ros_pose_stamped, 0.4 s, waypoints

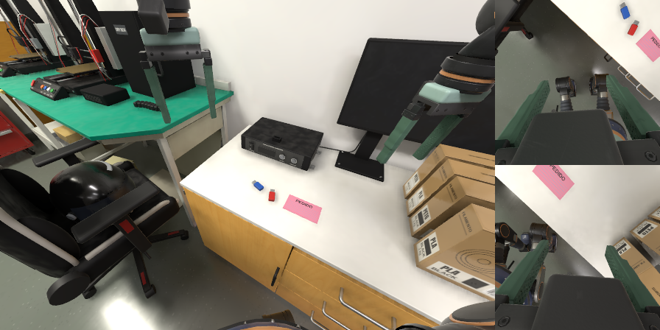R 317 -404 325, 2 3 -100, -8 -100 -3, 80. L 474 10 393, 0 0 -100, 0 -100 0, 80. Camera 122 -21 548, 73 -18 -66, -25 -97 0
right_pose: {position: {x: 0.3173, y: -0.4037, z: 0.3254}, orientation: {x: -0.999, y: 0.041, z: -0.008, w: 0.014}}
right_gripper: {position: 0.0800}
left_pose: {position: {x: 0.4739, y: 0.0105, z: 0.3931}, orientation: {x: 1.000, y: 0.000, z: 0.000, w: 0.000}}
left_gripper: {position: 0.0800}

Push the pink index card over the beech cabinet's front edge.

right_pose: {position: {x: 0.3163, y: -0.4314, z: 0.2863}, orientation: {x: -0.972, y: 0.214, z: -0.024, w: 0.092}}
left_pose: {position: {x: 0.4739, y: 0.0103, z: 0.3931}, orientation: {x: 1.000, y: 0.000, z: 0.000, w: 0.000}}
